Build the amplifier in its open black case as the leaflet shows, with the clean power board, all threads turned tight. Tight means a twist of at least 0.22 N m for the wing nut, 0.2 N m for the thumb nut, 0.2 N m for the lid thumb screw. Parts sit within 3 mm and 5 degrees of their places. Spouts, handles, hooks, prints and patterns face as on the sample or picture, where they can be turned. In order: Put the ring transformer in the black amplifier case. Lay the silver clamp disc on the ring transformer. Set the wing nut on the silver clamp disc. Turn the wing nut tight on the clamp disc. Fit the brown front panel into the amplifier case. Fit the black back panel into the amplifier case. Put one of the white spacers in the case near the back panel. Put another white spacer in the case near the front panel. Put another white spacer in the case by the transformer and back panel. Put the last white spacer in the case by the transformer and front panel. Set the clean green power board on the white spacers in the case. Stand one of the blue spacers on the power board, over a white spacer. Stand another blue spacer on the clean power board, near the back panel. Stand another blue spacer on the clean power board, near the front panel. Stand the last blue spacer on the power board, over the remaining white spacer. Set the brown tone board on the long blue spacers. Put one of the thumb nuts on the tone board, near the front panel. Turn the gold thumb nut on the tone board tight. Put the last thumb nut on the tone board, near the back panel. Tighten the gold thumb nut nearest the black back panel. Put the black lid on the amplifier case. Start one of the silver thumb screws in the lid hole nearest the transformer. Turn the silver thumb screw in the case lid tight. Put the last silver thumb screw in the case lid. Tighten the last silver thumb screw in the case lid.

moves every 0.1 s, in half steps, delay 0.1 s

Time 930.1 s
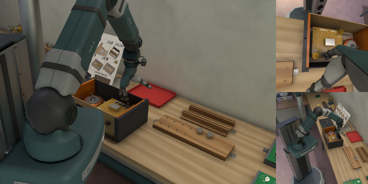C527 R504644519559580513422560483096t515488623i521606624m504606625e473528453

R534498416500514500500
R536502489
R521502560500500500500
R487500594500490500500
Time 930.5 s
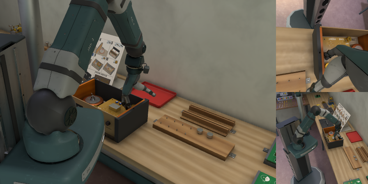C527 R510644509560580509421560488096t515488623i521606624m505607625e475527451

R463498589501486499500m497497501
R467502520
R479502445501500499500
R491496440
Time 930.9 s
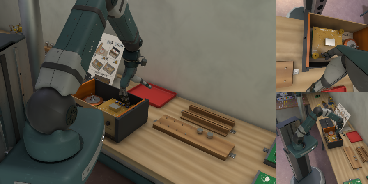C527 R504644519559580513422560483096t515488623i521606624m504607625e472528453

hold
R500502500
hold
hold
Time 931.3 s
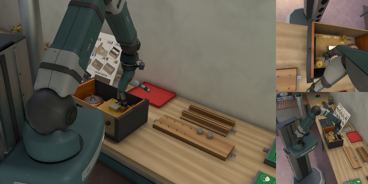C527 R504644514559580513422560484096t515488623i521606624m504607625e472527452

hold
hold
R520500462500508500500
R539500436500514500500
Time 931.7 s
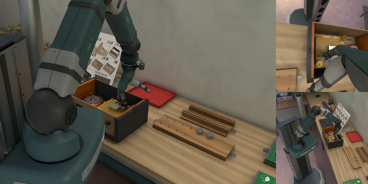C527 R504644513559580512422560484096t515488623i521606624m504607625e473526450

R539498486
R521500560500500500500
R487502597499490501500
R464500588501486499500
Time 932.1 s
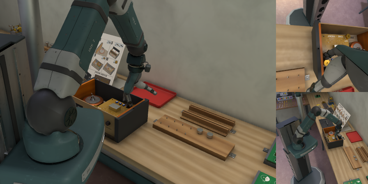C527 R510644514559580509421560486096t515488623i522607624m507611624e475530454

R467500517m498497501
R482500440501500499500
R512496404501510499500
R534498416500514500500
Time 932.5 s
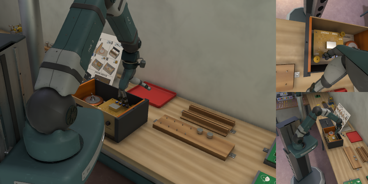C527 R505644513559580512422560484096t515488623i521606624m504606625e473526450

R536502489
R522502562499500501500
R487500594500490500500
R463498589501486499500m497497501
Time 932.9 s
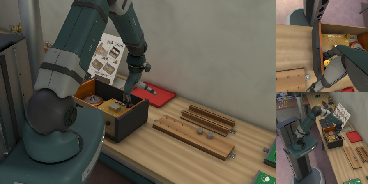C527 R510644514559580509421560486096t515488623i522606624m507612624e475530454

R465502519m499496501
R482502440501502499500m500499500
R512496404503510500500
R533498415500514500500
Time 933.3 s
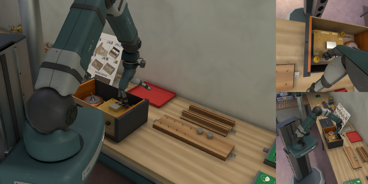C527 R505644513559580512422560484096t515488623i521606624m503606625e473526450

R537500490
R522502562499500501500
R487502594500490500500
R463500586501486499500m497497501
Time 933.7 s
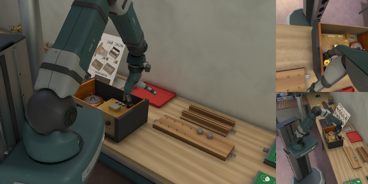C527 R510644514559580509421560486096t515488623i522606624m507612624e475530454

R467500517m498497501
R484500441501500499500
R512496404503510500500
R533498418500514500500
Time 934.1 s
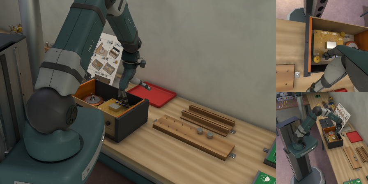C527 R505644513559580512422560484096t515488623i521606624m504606625e473526450

R536502491
R522502562500500500500
R488500593500490500500
R463500586501486499500m497496501
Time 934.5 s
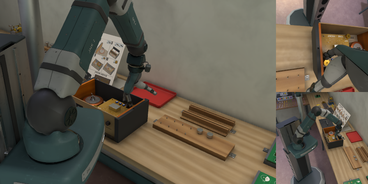C527 R510644514559580510421560486096t515488623i522607624m507612624e475530454

R465502519
R484500441501502499500
R512496404503510500500
R534500416500514500500
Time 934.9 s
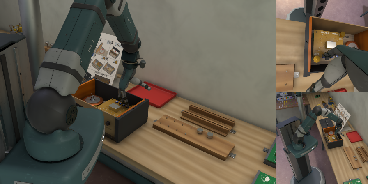C527 R505644513559580512422560484096t515488623i521606624m503606625e473526450

R537500490
R522500562499500501500
R487500594500490500500
R462500588501486499500m497497501
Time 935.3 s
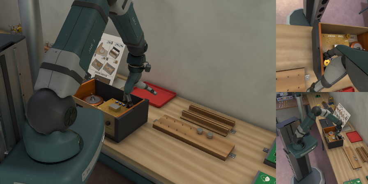C527 R510644514559580509421560486096t515488623i522606624m507612624e475530454

R465502519m498497501
R484502441501502499500
R512496404503510500500
R533498415500514500500m502500500
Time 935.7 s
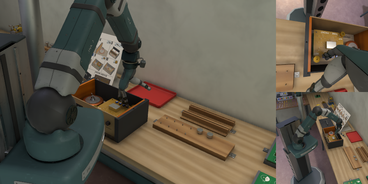C527 R505644513559580512422560484096t515488623i521606624m503606625e473526451

R536500489
R522502562500500500500
R487502594500490500500
R463500586501486499500m497496501
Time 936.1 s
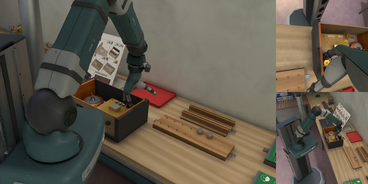C527 R510644514559580510421560486096t515488623i522607624m507612624e475530454

R467502517
R481500447
R492496442501502499500
hold
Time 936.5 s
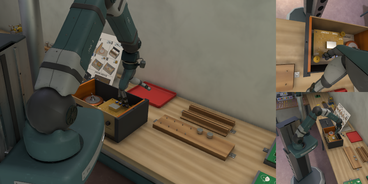C527 R504644514559580513422560483096t515488623i521606624m503606625e472527452

R499502499
hold
R499498499500500500500
R505498490500502500500
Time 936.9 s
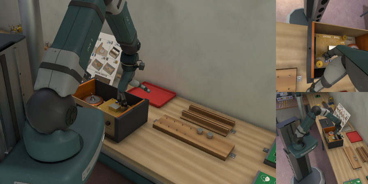C527 R504644513559580513422560484096t515488623i521606624m504606625e472527452

R523500460500508500500
R539500445500512500500
R535498497
R517500566500498500500
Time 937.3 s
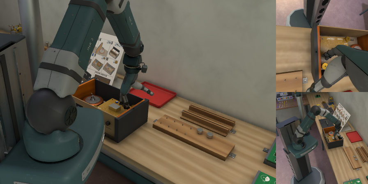C527 R509644506560580509421560488096t515488623i521606624m504606625e475525449

R484502597499490501500
R463500581501488499500m497496501
R467502509m499497501
R485500434501502499500m499500500
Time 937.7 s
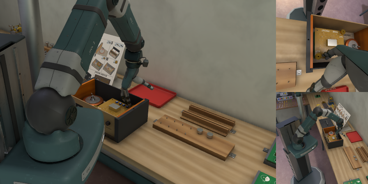C527 R505644522559580512422560483096t515488623i521606624m504606625e473531456

R515496404501510499500
R535498421500512500500m501501500
R535500497
R519502567499500501500
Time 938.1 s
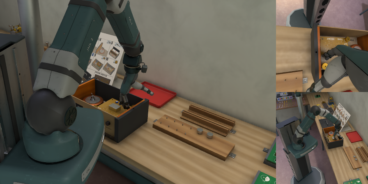C527 R509644506560580509421560488096t515488623i521606624m504607625e475525449

R484502597500490500500
R462500582501486499500m497495501
R467500509
R485500434501502499500
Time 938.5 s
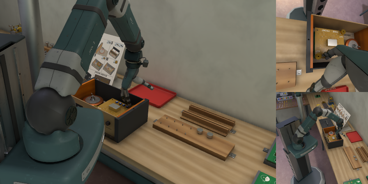C527 R505644522559580513422560482096t515488623i521606624m504607625e473531456

R515496404503512500500
R535500423500514500500
R535502497
R517500566500498500500
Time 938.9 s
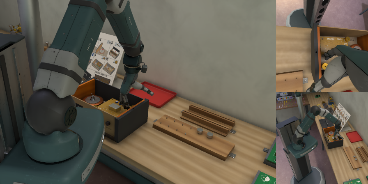C527 R509644506560580509421560488096t515488623i521606624m504606625e475526449

R484500594500490500500
R463500584501488499500m497496501
R467502512m499497501
R484500436501502499500
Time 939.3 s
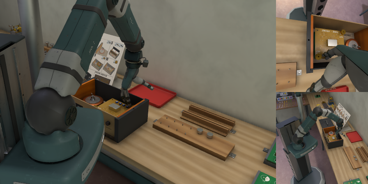C527 R505644522559580512422560483096t515488623i521606624m504606625e473531456

R515496401501510499500
R535498421500512500500m501501500
R537500498
R519502567500498500500
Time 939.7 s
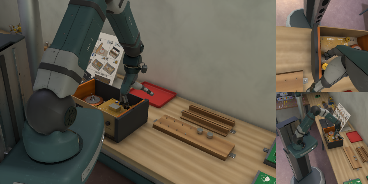C527 R509644506560580509421560488096t515488623i521606624m504606625e475525449

R482502596500490500500
R463500584501488499500m497496501
R468502513m498496501
R485500434501502499500m499499500
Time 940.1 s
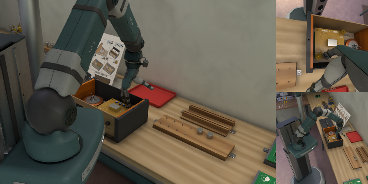C527 R505644522559580512422560482096t515488623i521606624m505607625e473531456

R513496403501510499500
R533500418499514501500
R535500497499508501500
R519500567499498501500
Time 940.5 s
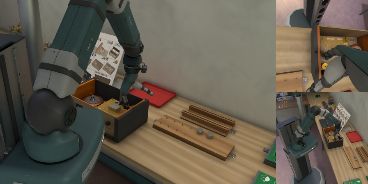C527 R509644506560580509421560489096t515488623i521606624m504606625e475526449

R484500594500490500500
R463500581501486499500m497495502
R467502512
R485502437501502499500
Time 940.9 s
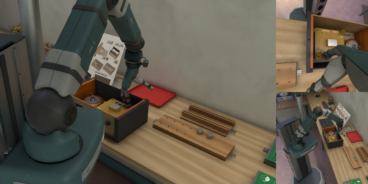C527 R505644522558580512422560482096t515488623i522606624m504607625e473531456

R515496404503512500500
R534500416499514501500
R538500494
R519500567499498501500m501499500
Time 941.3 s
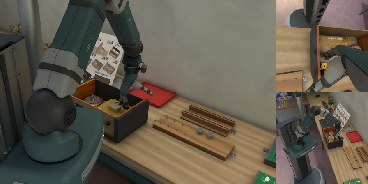C527 R509644506560580509421560489096t515488623i521606624m504607626e475526449

R482502596500490500500
R463500581503486500500m497494501
R467500512m498497500
R481500444501500499500
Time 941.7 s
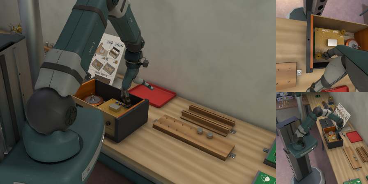C527 R505644522559580513422560482096t515488623i522606624m505606625e473531456

R492496445m499500500
R497500476500502500500
hold
hold
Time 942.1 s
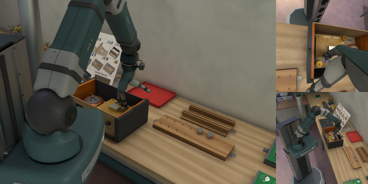C527 R504644513559580513422560484096t515488623i521606624m504606625e472527452

hold
R520498462500508500500
R539500439500514500500
R539498489500508500500
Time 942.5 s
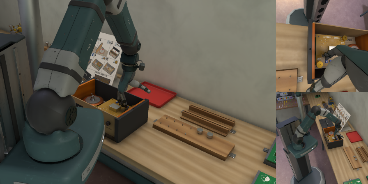C527 R506644508559580510421560487096t515488623i521606624m504606625e474525449

R522500559500498500500
R488502596500490500500
R463500589501486499500m497497501
R465500519m497497501
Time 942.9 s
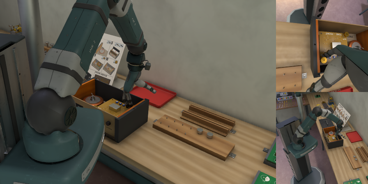C527 R508644519559580512422560484096t515488623i523608624m505608625e474532456

R482500440501502499500m499499500
R512496404503510500500
R534500413500514500500
R539502489m502499500
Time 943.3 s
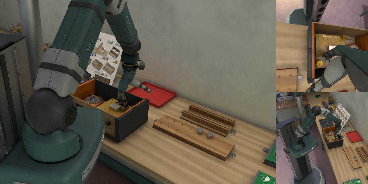C527 R506644508559580511422560486096t515488623i521606624m503607625e474524449

R522502562499500501500m501500500
R487500594499490501500
R463498586501486499500
R465500519
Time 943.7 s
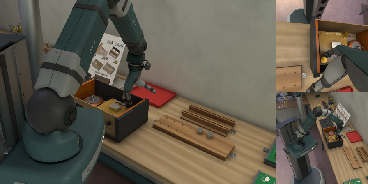C527 R508644519559580511422560484096t515488623i523608624m505608625e474532456

R482500440501502499500
R512496404501510499500
R534500413500514500500
R537502487
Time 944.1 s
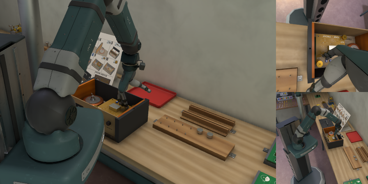C527 R506644508559580511421560487096t515488623i521606624m504607625e474525449

R521502560499500501500
R487500594499490501500
R463498586501486499500
R465500519m498497501
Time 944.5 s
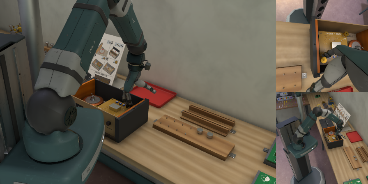C527 R508644519559580511422560484096t515488623i522608624m505608625e474532456

R478498447501500499500
R492482442
R501470475
R504456499
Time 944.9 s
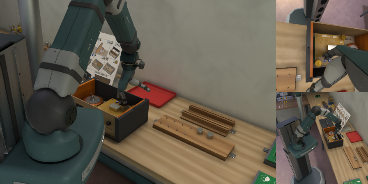C527 R504642513559580513422560484096t515488623i521606624m503607625e472526451

R504446502
R503452497500502500500
R503468500
R501484501
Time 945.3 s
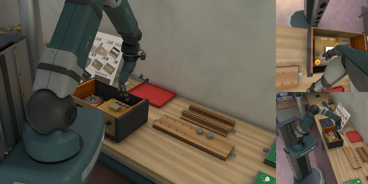C527 R505632513559580512422560484096t515488623i521606624m504606625e471522447

R500496500
hold
hold
hold
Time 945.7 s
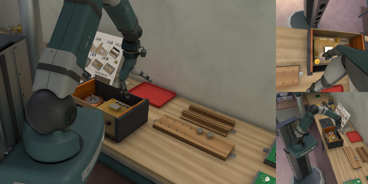C527 R505631513559580512422560484096t515488623i521606624m504606625e471522447

hold
Ri499500500m500490500
Ri497500500m500465493
Ri495500499m501445471
Rm502449457
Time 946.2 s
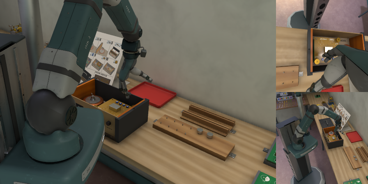C527 R505631513559580512422560484086t515488623i519606624m505572618e471522447

Rm501471460
Rm500490475
Ri498504498
Rm500500495
